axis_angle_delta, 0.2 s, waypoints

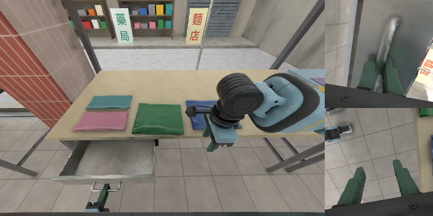R 384 -161 961, 0 0 -100, 100 -1 0, 46. L 289 252 705, 95 1 -31, 31 1 95, 12. Base. Head 0 45. Camera 194 -1 1316, 71 0 -71, 0 -100 0

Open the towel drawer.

right position: 0.0 0.0 0.0
left position: -1.6 0.2 0.0; rotation: 0.23 0.97 0.08 0.2; gripper: 0.0
base: 0.0 0.0 0.0
head: -0.1 0.0
